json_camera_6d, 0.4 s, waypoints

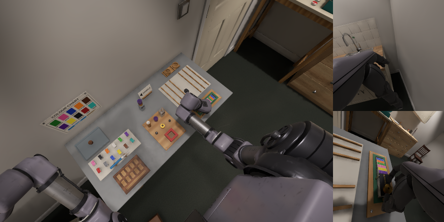R 215 -14 923, 0 36 93, 98 -20 7, 19, tips 14 22 108, 23 67 109, 5 44 64, -12 42 57, -28 39 53. L -526 281 483, -38 16 91, 61 -70 38, 96, tips 15 12 123, 26 -105 124, 5 -106 125, -16 -106 122, -40 -102 103. Base. Camera 887, 0 -36 -93
{"right": {"position": [0.215, -0.014, 0.923], "rotation": [-0.214, -0.911, 0.354, 0.977, -0.201, 0.074], "gripper": 0.019, "thumb": [0.014, 0.022, 0.108], "index": [0.023, 0.067, 0.109], "middle": [0.005, 0.044, 0.064], "ring": [-0.012, 0.042, 0.057], "little": [-0.028, 0.039, 0.053]}, "left": {"position": [-0.526, 0.281, 0.483], "rotation": [-0.695, -0.699, -0.166, 0.611, -0.697, 0.375], "gripper": 0.096, "thumb": [0.015, 0.012, 0.123], "index": [0.026, -0.105, 0.124], "middle": [0.005, -0.106, 0.125], "ring": [-0.016, -0.106, 0.122], "little": [-0.040, -0.102, 0.103]}, "base": [0.000, 0.000, 0.000]}

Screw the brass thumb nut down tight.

{"right": {"position": [0.216, -0.017, 0.923], "rotation": [-0.904, -0.397, 0.157, 0.427, -0.842, 0.329], "gripper": 0.018, "thumb": [0.015, 0.023, 0.108], "index": [0.023, 0.069, 0.109], "middle": [0.005, 0.044, 0.074], "ring": [-0.012, 0.040, 0.065], "little": [-0.027, 0.038, 0.058]}, "left": {"position": [-0.526, 0.281, 0.483], "rotation": [-0.695, -0.700, -0.167, 0.611, -0.697, 0.376], "gripper": 0.096, "thumb": [0.015, 0.012, 0.123], "index": [0.026, -0.105, 0.124], "middle": [0.005, -0.106, 0.125], "ring": [-0.016, -0.106, 0.122], "little": [-0.040, -0.102, 0.103]}, "base": [0.000, 0.000, 0.000]}
